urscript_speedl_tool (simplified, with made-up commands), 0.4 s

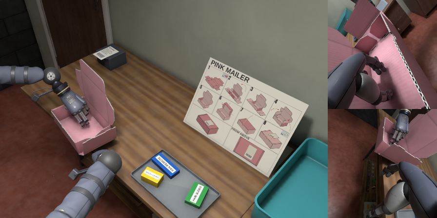R -217 910 665, -2 100 6, -39 -6 92, 86, tips 15 -3 125, 24 96 126, 6 100 125, -10 40 66, -21 39 60. L -362 951 977, 18 98 12, -69 3 73, 45, tips 15 -17 124, 24 -76 126, 6 -77 125, -10 -40 66, -22 -39 60. Base. Camera 1750, 0 67 74, 100 0 0

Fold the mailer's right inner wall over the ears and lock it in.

right: speedl(in_tool([-0.053, 0.121, -0.009, -0.64, 0.00, -0.03]), a=5)
right: rq_move(112)
right: set_thumb([0.000, 0.032, 0.000])
right: set_index([0.000, -0.033, 0.000])
right: set_middle([0.000, -0.036, 0.000])
right: set_ring([0.000, 0.000, 0.000])
right: set_little([0.000, 0.000, 0.000])
left: speedl(in_tool([0.000, 0.000, 0.000, 0.00, 0.00, 0.00]), a=5)
left: rq_move(120)
left: set_thumb([0.000, 0.000, 0.000])
left: set_index([0.001, -0.003, -0.002])
left: set_middle([0.000, 0.000, 0.000])
left: set_ring([0.000, 0.000, 0.000])
left: set_little([0.000, 0.000, 0.000])
set_base([0.000, 0.000, 0.000])
